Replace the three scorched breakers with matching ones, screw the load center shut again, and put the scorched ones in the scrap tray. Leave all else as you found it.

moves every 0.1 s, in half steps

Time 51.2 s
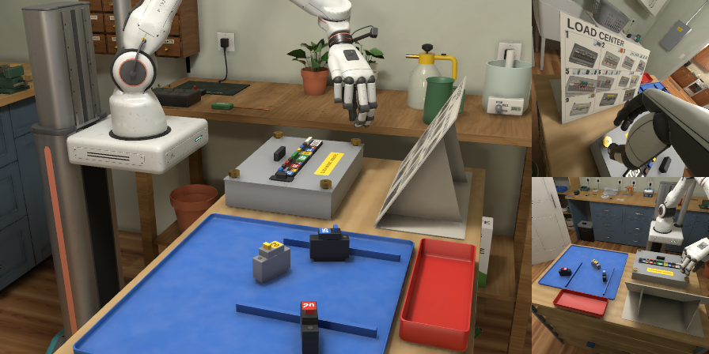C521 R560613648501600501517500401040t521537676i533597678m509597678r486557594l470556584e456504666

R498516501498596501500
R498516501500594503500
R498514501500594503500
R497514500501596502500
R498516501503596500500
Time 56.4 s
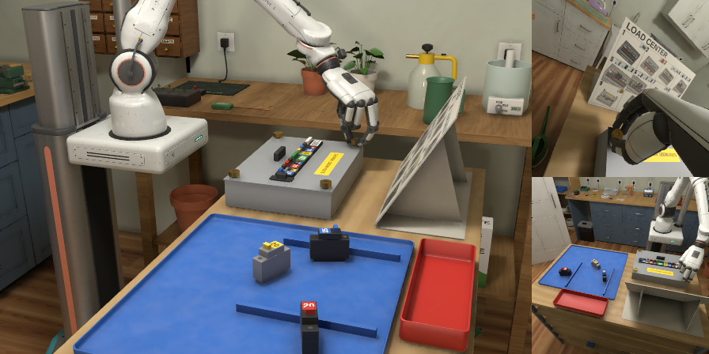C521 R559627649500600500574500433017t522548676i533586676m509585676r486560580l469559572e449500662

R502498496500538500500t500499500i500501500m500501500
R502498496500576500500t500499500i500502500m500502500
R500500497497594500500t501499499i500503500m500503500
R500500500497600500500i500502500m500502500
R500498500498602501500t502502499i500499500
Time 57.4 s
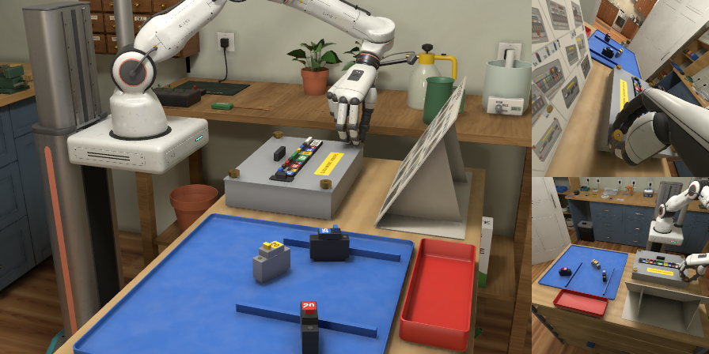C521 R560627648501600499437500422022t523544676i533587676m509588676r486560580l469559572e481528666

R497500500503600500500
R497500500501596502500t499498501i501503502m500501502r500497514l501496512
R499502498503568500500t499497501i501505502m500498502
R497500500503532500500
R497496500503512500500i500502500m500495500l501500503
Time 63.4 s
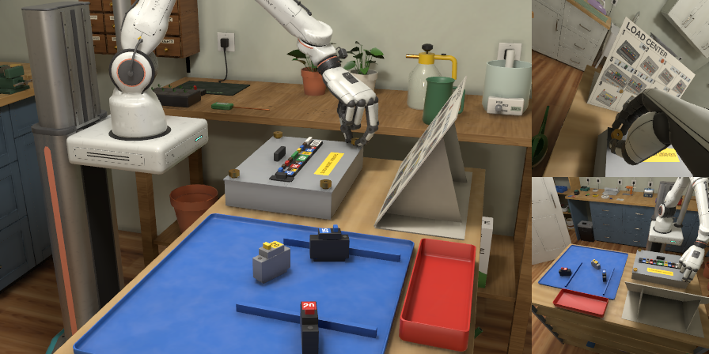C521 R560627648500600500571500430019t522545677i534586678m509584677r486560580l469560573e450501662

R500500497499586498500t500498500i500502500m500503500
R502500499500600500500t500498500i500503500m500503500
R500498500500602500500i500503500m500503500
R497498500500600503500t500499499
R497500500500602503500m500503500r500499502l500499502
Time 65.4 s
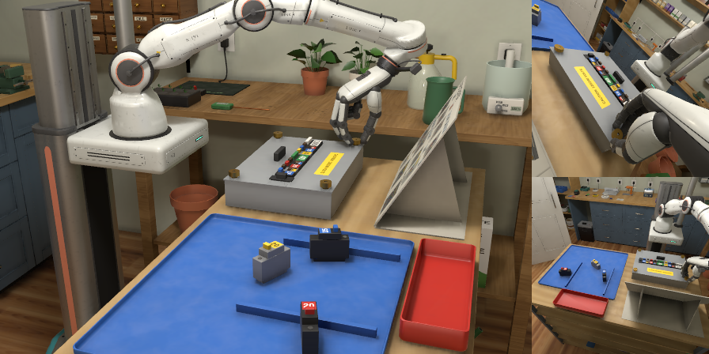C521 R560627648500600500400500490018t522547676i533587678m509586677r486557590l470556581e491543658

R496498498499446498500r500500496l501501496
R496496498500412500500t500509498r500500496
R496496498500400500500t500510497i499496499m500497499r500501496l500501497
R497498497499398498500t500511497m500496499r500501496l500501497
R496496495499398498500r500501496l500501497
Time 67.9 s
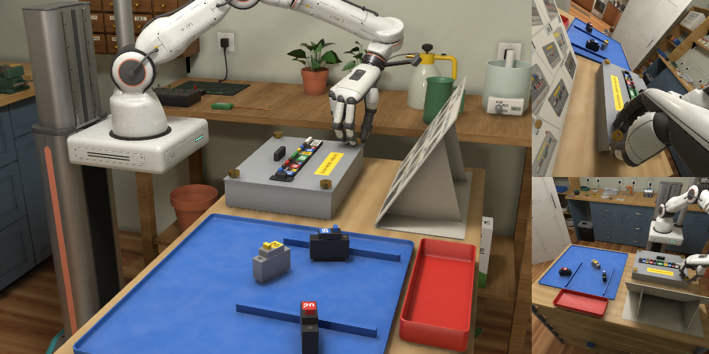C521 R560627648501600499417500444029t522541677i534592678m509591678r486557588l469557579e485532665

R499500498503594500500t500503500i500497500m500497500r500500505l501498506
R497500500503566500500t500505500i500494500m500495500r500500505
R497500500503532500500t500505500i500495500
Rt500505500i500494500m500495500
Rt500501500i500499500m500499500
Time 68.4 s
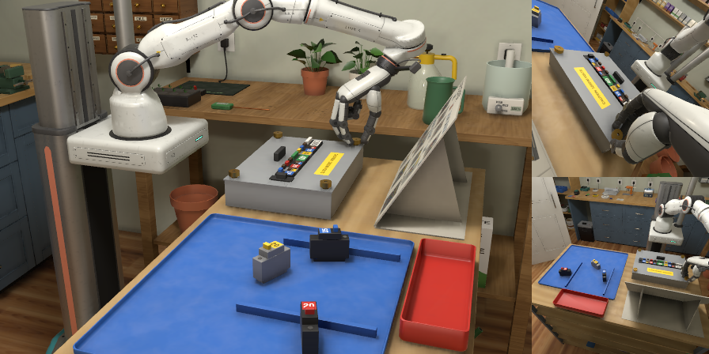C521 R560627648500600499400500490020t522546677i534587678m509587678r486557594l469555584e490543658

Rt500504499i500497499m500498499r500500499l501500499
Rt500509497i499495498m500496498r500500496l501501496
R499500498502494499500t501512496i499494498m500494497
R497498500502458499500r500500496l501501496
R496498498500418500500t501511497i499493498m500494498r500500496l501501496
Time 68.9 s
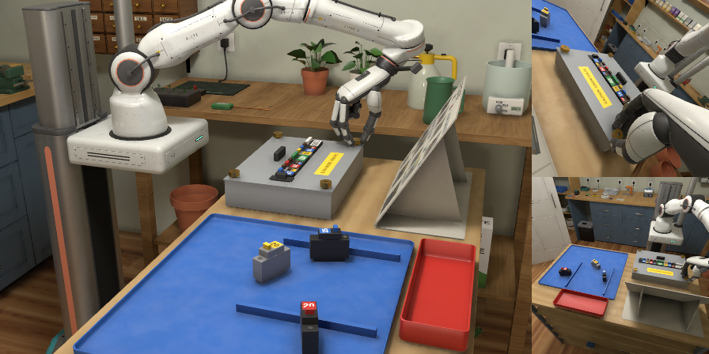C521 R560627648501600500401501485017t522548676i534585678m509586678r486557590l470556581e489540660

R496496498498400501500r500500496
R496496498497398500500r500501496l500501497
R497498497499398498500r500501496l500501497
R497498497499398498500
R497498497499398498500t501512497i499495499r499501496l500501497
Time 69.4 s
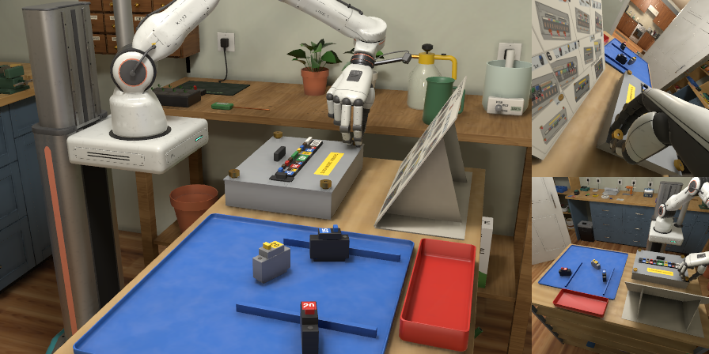C521 R560627648500600501462501407016t521546676i534583678m509585677r486558583l470558575e474519668

R497498497499400498500
R497498497499402498500
R497498497499404498500i499496499r500502498l500501499
R497498497499404498500
R497500497500406497500t501511497i499497499m500497499
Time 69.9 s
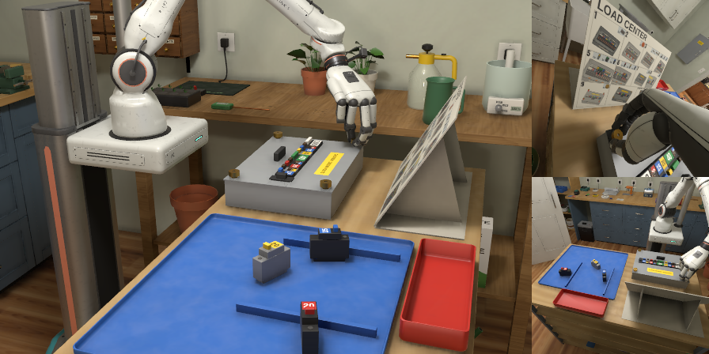C521 R560627648499600500552501415016t522546677i534583678m509584677r486560580l469559573e454503664

R497500497500436497500t500505499i500499500m500499500r500499500
R497498497500478497500t500499500i501500500m500501500r500499501l500499501
R499500496500530497500i500501500m500501500r500499501
R499500496500572497500t499498500i500501500m500502500
R500500497500594500500t500498500i499502500m500503500
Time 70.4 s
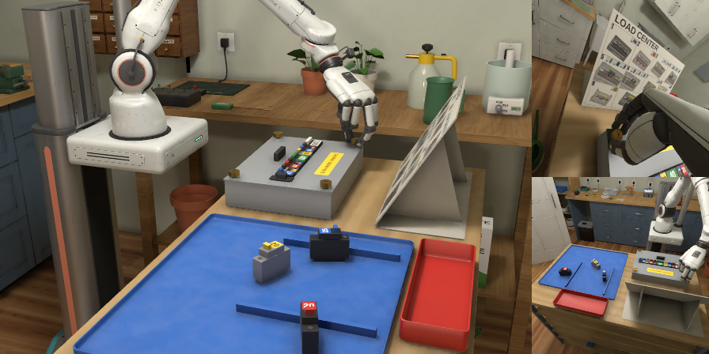C521 R560627648501600500556500417021t521544677i534585678m509586678r486559581l468559573e453502664

R500498500500602500500t500496500i499505500m500505500
R500498500498604501500t501496500i500507500m500505500r500499506l501498505
R499498498498602501500t500498500i500505500r500499505l501499505
R498500501500600503500t500501500r500499504l501499504
R497500500501600502500r499501505l501497504
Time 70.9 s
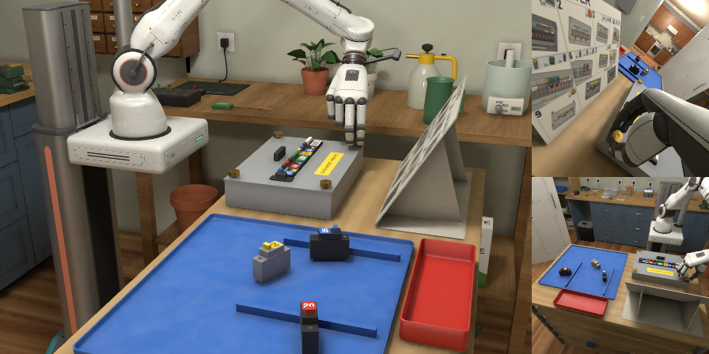C521 R560627648501600500466500406031t521540677i534592678m509592678r486558586l469557578e473518668

R499502498501602502500r500501505l501498504
R499500498501602502500r500501505l501498504
R498502501503602500500r500500503
R497502500503600500500t500502500i500498500m500499500r500499503l500501503
R497500500504576502500t500506500i500494500m500495500l500501502
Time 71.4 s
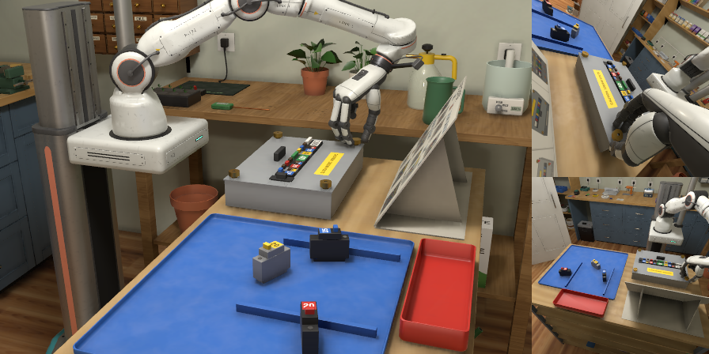C521 R560627648501600499404501472029t521541677i534591678m509592678r486558592l470555583e489539661

R497500500503540500500
R496498501503516500500t500505500i500494500m500495500
R497498500t500501499i500498499m500499499
Rt500506498i500497499m500498499r500500498l501500498
Rt501511496i499496498m500497498r500500496l501500496
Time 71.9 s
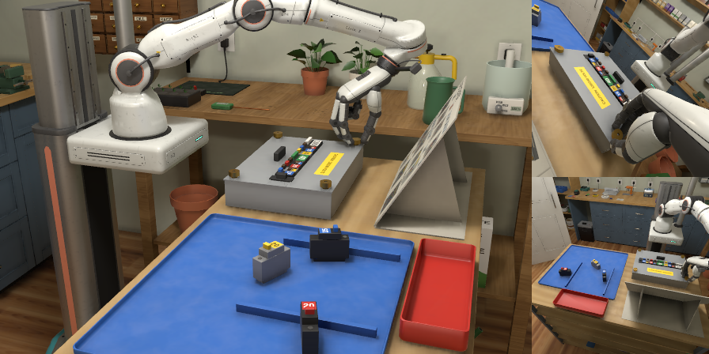C521 R560627648500600500400500490019t522546677i534586678m509587678r486558593l470555584e491543658

Rt501512496i499495498m500495498r500500496
R497498500499470498500i499494498r500500496l501501496
R496496498499428498500t500511497r500500496l501501496
R496496498500404500500r500500496
R496496498500398500500r500501496l500501497
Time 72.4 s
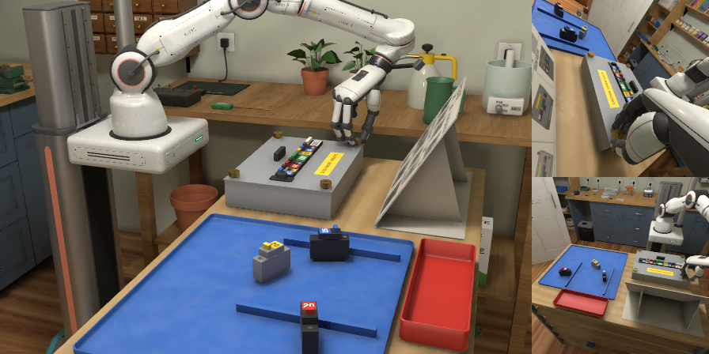C521 R560627648500600501414501449017t521547676i534584677m509587677r486557587l470556578e486534664

R496496498499398498500r499501496l500501497
R496496498499400498500
R497496497497398500500t502512497i499496499r499501496l500501497
R497496497497398500500
R496498495499400498500
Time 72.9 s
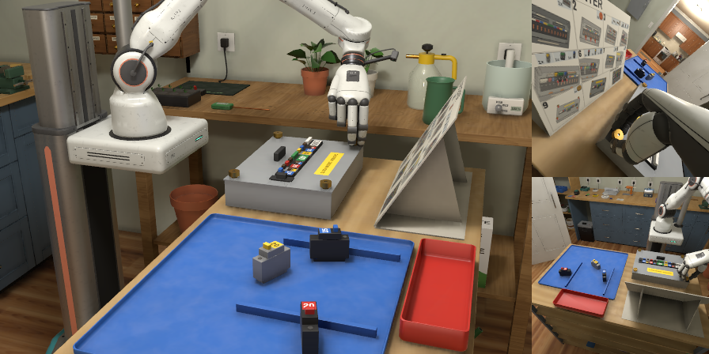C521 R560627648499600501494501400017t521547676i534584677m509586677r486559581l469558574e467513668

R496498495500402497500r500502498l500501499
R497498497500404497500
R497498497500404497500
R497498497500424497500t500506499i500498500m500499500
R497498497500464497500t499500500i500499500m500501500r500499501
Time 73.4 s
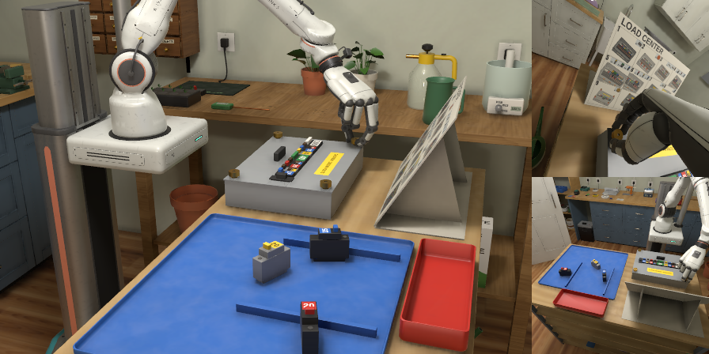C521 R560627648499600500572500430017t522546676i534584678m509586677r486560580l469559573e450501662

R497498497500512497500t500499500i500501500
R499498496500560497500t500498500i500502500m500502500
R499500496499590498500t500498500i500503500m500502500
R500500500500598500500t500498500i500503500m500503500
R498500501500600500500
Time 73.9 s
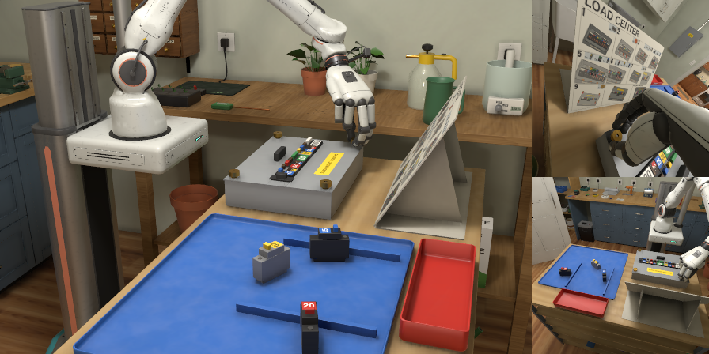C521 R560627648501600501527500404025t521541677i534587678m509588677r486559580l469559573e459506666

R500498500500600503500t501499499
R497500500500600503500
R497502500500600503500i500503500m500501501r500497504l500499502
R497502500501598502500m500502501r500498509l501496505
R499500498501600502500t500500501i500503500l500498506
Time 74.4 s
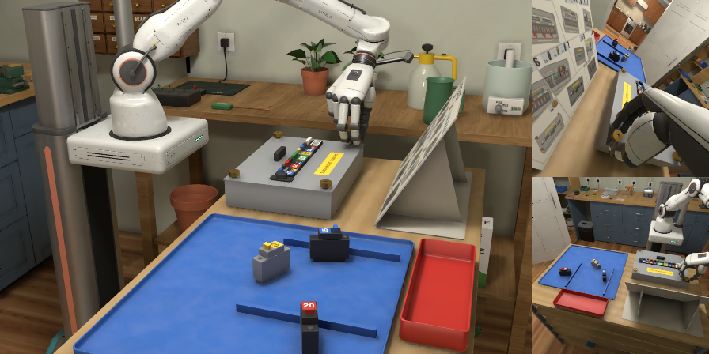C521 R560627648502600499437500422029t522541676i534590678m509590678r486557584l469558575e479525667

R499500498504600502500r500500505l501499504
R499502498504600502500r500500503l501500502
R499502498503584500500t500505500i500495500m500495500r500500505l501499506
R497502500503548500500t500506500i500495500
R497498500503520500500t500506500i500495500m500495500
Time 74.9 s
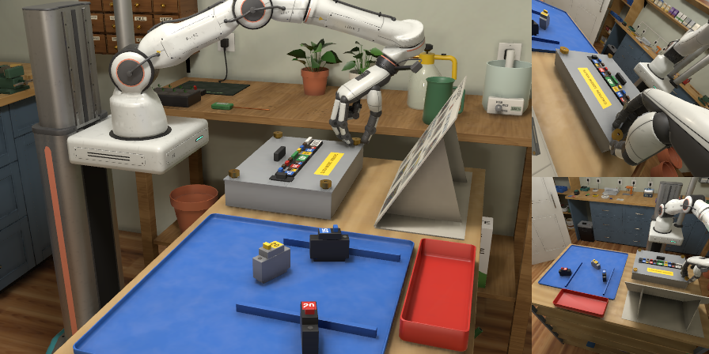C521 R560627648500600499401500488023t522544677i534588678m509588678r486557593l470555583e490542659

R497498500503506500500t500505500i500495500m500499500
Rt500503499i500499500m500499499
Rt500507498i499497499m500496499r500501497l501500498
Rt500508497m500496498r500500496l501501496
R497498497499480498500r500500496
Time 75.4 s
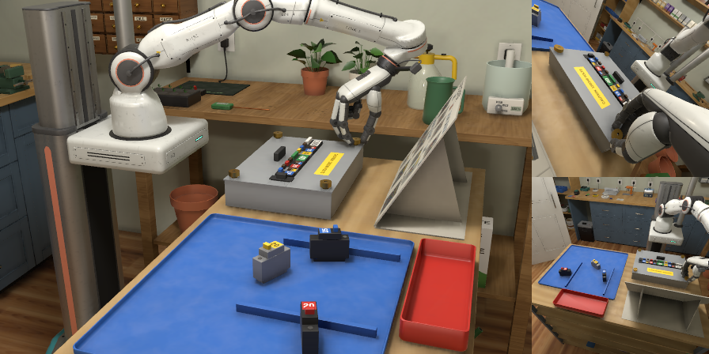C521 R560627648500600500400500491018t522547677i534586678m509586678r486558592l470556582e491543658

R497498497499440498500t500509498i499496499m500495499r500500496l501501496
R496498498500410500500t501510498i499495499m500494499r500500496l501501497
R496496498500400500500m500494498r500500496l501501497
R497498497499398498500t501512497r500501496l500501497
R497498497499398498500t501513496i499495498r500501496l500501497
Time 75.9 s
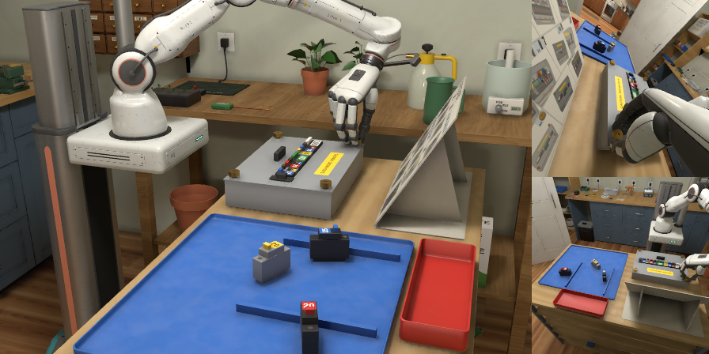C521 R560627648500600501436501423017t521546677i533584678m509585678r486557586l470557577e480526667

R497498497497400500500r500501496l500501497
R497498497497400500500r499501496l500501497
R497498497499400498500i500497499l500501497
R497498497500404497500
R497498497500406497500r500502498
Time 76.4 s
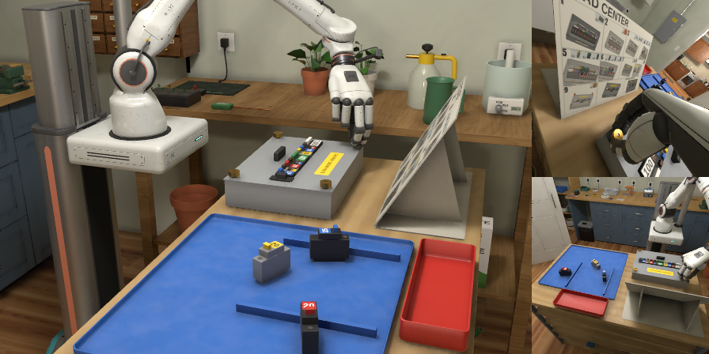C521 R560627648499600501526501403017t521546677i534584677m509585677r486559581l469559573e460507666

R497498497500406497500
R497498497500416497500t501509498i499498499m500497499r500501499
R497498497500452497500t500502500i500499500m500499500r500499501
R499498496500496497500t500499500i500501500m500501500
R502498496500548497500t499498500m500501500
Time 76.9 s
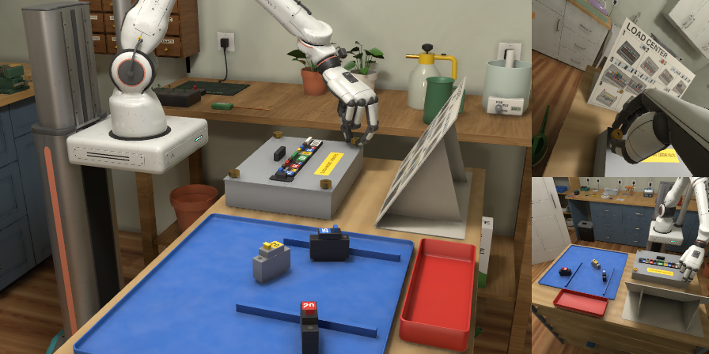C521 R559627648500600500573500431019t522545677i534585678m509586678r486559580l469559572e449500662

R500498497500584497500t499498500i500502500m500502500
R500500497499598498500t500498500i500502500m500503500
R500500497498602501500t500496500i500504500m500504500
R500498500500604503500
R500498500501602502500t501498499i500502500
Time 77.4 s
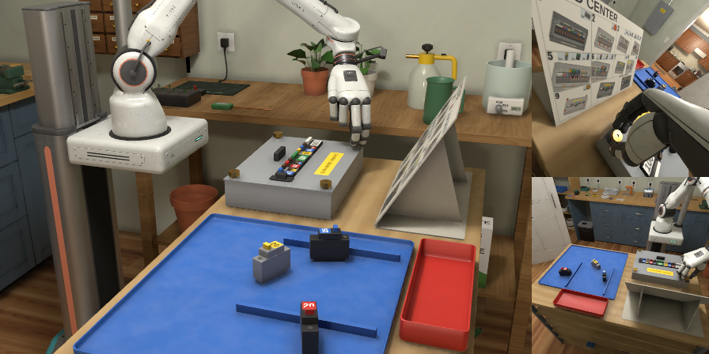C521 R560627648501600500505500400027t521541677i534589678m509590678r486559580l469559572e466512668

R500500500501600502500t500500499i500501500m500501500r500499503l500500503
R499500498500600503500t500501500i500501500r500498509l500498504
R499502498501602502500m500501500l501497508
R498502501501602502500i500501500r500499504l501498507
R497500500501602502500r500500503l500500505
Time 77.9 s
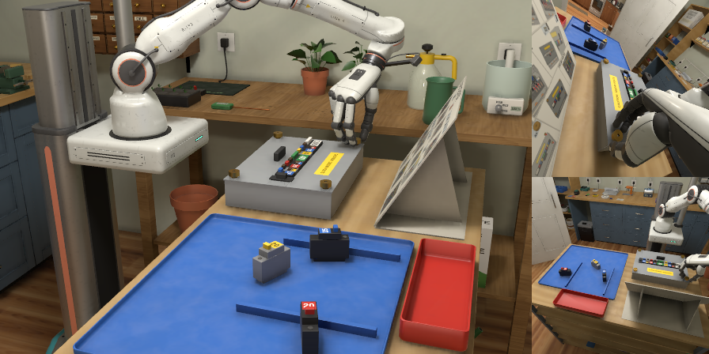C521 R560627648501600499416500445029t521541677i534591678m509592678r486557589l470556580e485533664

R499500498503592500500t500504500i500498500m500497500r500500505l500499505
R499500498503562500500t500506500i500496500m500496500
R497500500503530500500m500496500
Rt500505500i500496500m500496500
Rt500500499i500496500m500495500
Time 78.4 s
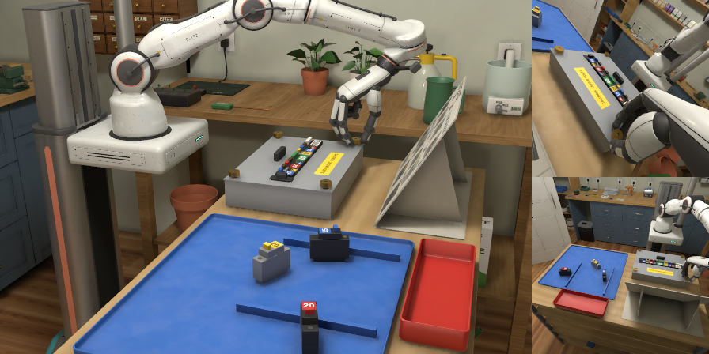C521 R560627648500600499400500490021t522545677i534588678m509588678r486557594l469555585e490543658

Ri500496500m500499500
Rt500506498i499500499m500499499r500500499l501500499
R499500498502492499500t500511498i499499499m500498498r500500496l501501496
R499498498502454499500t500511498
R496498498500416500500m500496499r500500496l501501496
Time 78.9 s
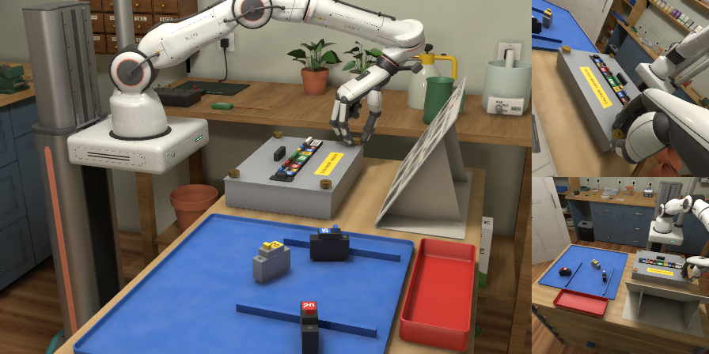C521 R560627648500600501401501484019t522547676i533586677m509587677r486557591l470556582e489540660

R496498498497400500500i500497499r500500496l501501496
R496498498497398500500t500510497i499496499m499495498r500500496
R496498498499398498500t500512497m499495498r500501496l500501497
R496498498499398498500r499501496l500501497
R496498495499400498500r499501496l500501497
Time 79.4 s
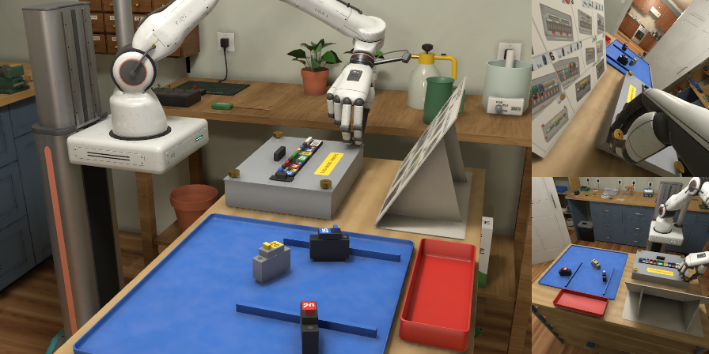C521 R560627648500600501464501407018t521546677i533585677m508586677r486557585l470558577e474519668

R496498495497400500500i500497499r499501496l500501497
R496498495499402498500
R495498497499402498500r500502498l500501498
R496500495500404497500
R496500495500408497500t501511497i500499500m500497499
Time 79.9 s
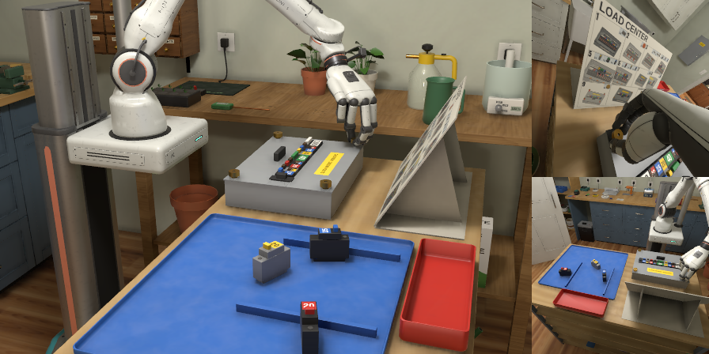C521 R560627649499600500546501411018t522546677i533584677m508586677r486559581l469559573e454503664

R496498495500440497500t500504499m500499500r500499500
R497498497500482497500t500499500i500501500m500501500l500499501
R499500496500532497500t499498500m500501500
R499500496500574497500t499498500i500502500m500502500
R500500497499596498500t499498500i500502500m500503500
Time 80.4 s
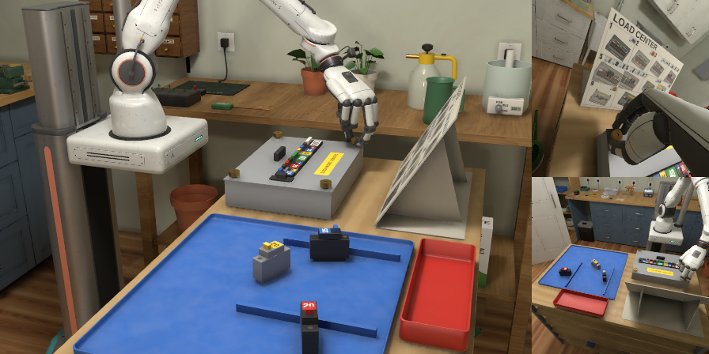C521 R560627648501600501554500416022t522543677i534586677m508587677r486558581l469558574e453503664

R500498500500602500500t500497500i500504500m500503500
R500498500498600501500i500502500
R499500498500600503500
R498500501500600503500r500500501
R497500500501600502500i500501500m500501500r500499503l501498504
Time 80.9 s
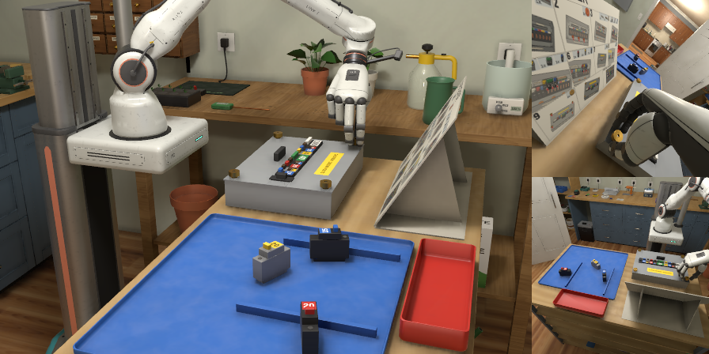C521 R560626648501600500464500407028t521540677i534589677m508590677r486558581l469558574e473518668

R497500500501600502500i500502500m500502500r500499508l502497505
R499502498501602502500r500500506l501498508
R499502498501600502500t500501500i500502501r500500504
R497502500503598500500t500503500i500501501m501499501r500500507l500500506
R497500500503572500500t500507500i500497501m501496501
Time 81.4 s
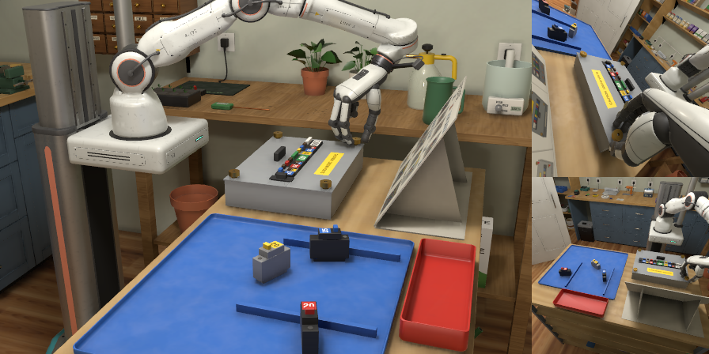C521 R560627648501600499403500474029t522541677i534592678m508592678r486557590l469556583e489539661

R497498497503536500500i500494500
R497498500503514500500t500506500i500494500m500494500
Rt500502499i500498499m500499499
Rt500507498i500498499m500498499r500500498l501500498
Rt501511496i499496498m500496497r500500496l501500496
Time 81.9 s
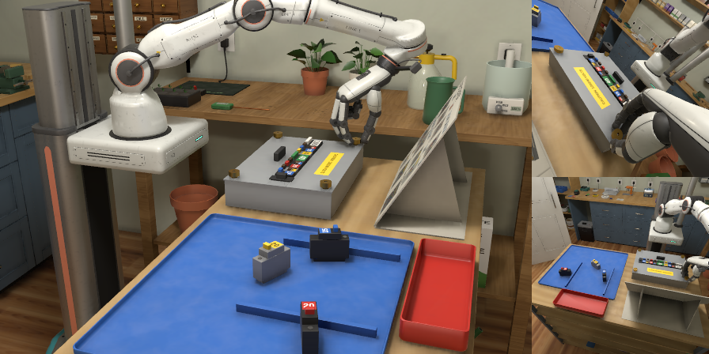C521 R560627648500600500400500491020t521546677i534587678m509587678r486557594l470556585e491543658

R496498498502498499500t501514496i499494498m499494498r500500496
R496498498502466499500t501513496r500500496l501501496
R496498498499424498500r500500496l501501496
R496496498497402500500r500500496
R496496498497398500500r499501496l500501497
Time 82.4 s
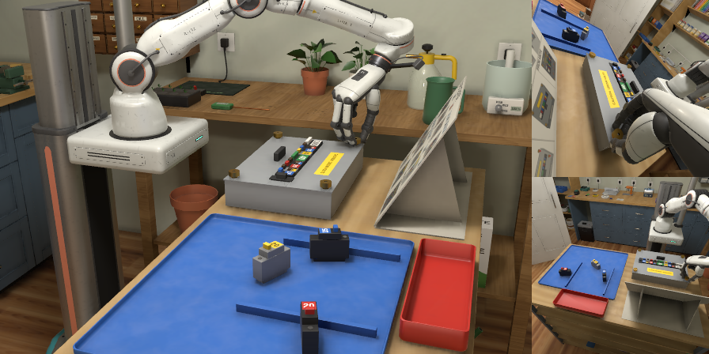C521 R560627648501600501415501447018t522547676i534586677m508586677r487557587l470557578e486534664

R497496497500398500500r499501496l500501497
R496496495499398498500
R496498495499398498500r500501496l500501497
R497498497499400498500
R497498497499402498500i499496499m501497499r500502498l500501497
